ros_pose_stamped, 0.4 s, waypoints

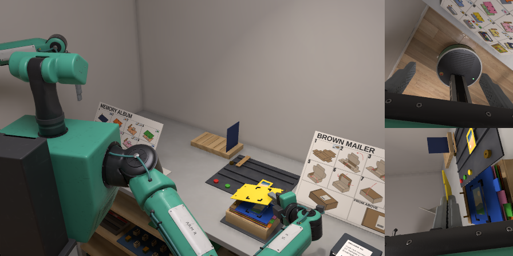R 301 -633 146, 84 51 -22, -11 -24 -97, 1. L 454 211 395, 0 0 -100, 0 -100 0, 110. Base. Camera -703 -574 893, 87 20 -44, 22 -98 0
right_pose: {position: {x: 0.3006, y: -0.6328, z: 0.1463}, orientation: {x: -0.706, y: 0.331, z: -0.347, w: 0.521}}
right_gripper: {position: 0.0010}
left_pose: {position: {x: 0.4536, y: 0.2109, z: 0.3947}, orientation: {x: -1.000, y: 0.000, z: 0.001, w: 0.000}}
left_gripper: {position: 0.1100}
base: {forward: 0.0000, left: 0.0000, turn_left: 0.000}

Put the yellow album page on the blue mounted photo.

right_pose: {position: {x: 0.2991, y: -0.6338, z: 0.1385}, orientation: {x: -0.707, y: 0.331, z: -0.346, w: 0.520}}
right_gripper: {position: 0.0004}
left_pose: {position: {x: 0.4537, y: 0.2113, z: 0.3941}, orientation: {x: -1.000, y: 0.000, z: 0.001, w: 0.000}}
base: {forward: -0.0001, left: 0.0004, turn_left: 0.000}
